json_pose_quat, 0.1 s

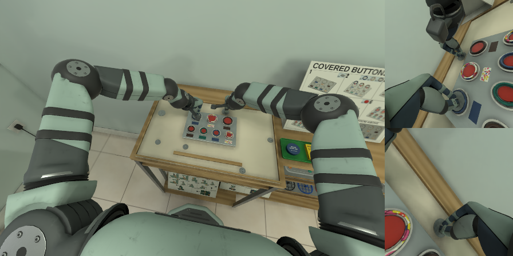R 638 -70 26, 0 -1 -100, 100 3 0, 0, tips 13 33 105, 14 46 106, 5 36 63, -8 34 56. L 573 70 48, 0 -2 -100, -90 43 -1, 0, tips 12 -30 105, 14 -44 106, 6 -38 53, -9 -37 47. Base. Head 10 57. Camera 125 13 623, 53 9 -84, 17 -98 0
{"right": {"position": [0.638, -0.070, 0.026], "rotation": [0.003, 0.696, 0.718, -0.001], "gripper": 0.000, "thumb": [0.013, 0.033, 0.105], "index": [0.014, 0.046, 0.106], "middle": [0.005, 0.036, 0.063], "ring": [-0.008, 0.034, 0.056]}, "left": {"position": [0.573, 0.070, 0.048], "rotation": [0.005, 0.532, -0.847, 0.006], "gripper": 0.000, "thumb": [0.012, -0.030, 0.105], "index": [0.014, -0.044, 0.106], "middle": [0.006, -0.038, 0.053], "ring": [-0.009, -0.037, 0.047]}, "base": [0.000, 0.000, 0.000], "head": [0.174, 0.995]}

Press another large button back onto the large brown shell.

{"right": {"position": [0.637, -0.069, 0.028], "rotation": [0.003, 0.696, 0.718, -0.002], "thumb": [0.013, 0.040, 0.102], "index": [0.014, 0.040, 0.103], "middle": [0.005, 0.036, 0.061], "ring": [-0.008, 0.034, 0.055]}, "left": {"position": [0.573, 0.074, 0.056], "rotation": [0.005, 0.524, -0.852, 0.006], "gripper": 0.011, "thumb": [0.013, -0.023, 0.104], "index": [0.013, -0.057, 0.104], "middle": [0.006, -0.036, 0.058], "ring": [-0.009, -0.036, 0.051]}}
